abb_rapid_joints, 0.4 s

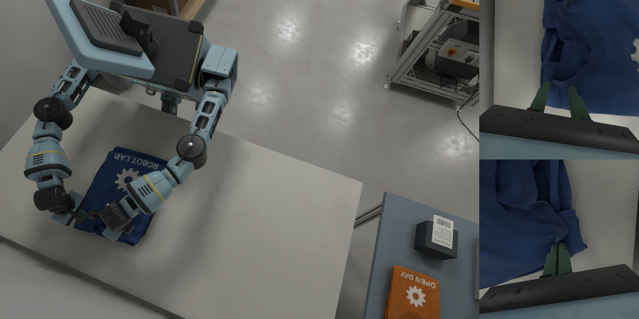R joints 120 7 -95 40 -85 84 -50, 681 -112 62, 2 4 -100, 99 -11 1, 2. L joints 121 6 -91 40 -79 81 -67, 685 66 94, 4 -23 -97, -98 16 -7, 36. Torso joints 364. Base. Camera 779 500 1159, -42 -8 -91, -28 96 4
T_ROB_R: MoveAbsJ [119.6,7.1,-95.4,40.5,-84.9,84.2,-50.5], vmax, fine, tool0;
T_ROB_R: g_MoveTo 2.0;
T_ROB_L: MoveAbsJ [120.6,6.4,-90.7,40.2,-79.1,80.8,-66.8], vmax, fine, tool0;
T_ROB_L: g_MoveTo 36.0;
Set_torso [363.7];
Set_base [0.0,0.0,0.0];

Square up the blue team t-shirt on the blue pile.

T_ROB_R: MoveAbsJ [119.5,7.0,-95.4,40.4,-84.9,84.2,-50.6], vmax, fine, tool0;
T_ROB_R: g_MoveTo 0.0;
T_ROB_L: MoveAbsJ [118.4,2.6,-88.9,31.4,-77.5,80.6,-76.4], vmax, fine, tool0;
Set_base [0.1,0.0,0.0];
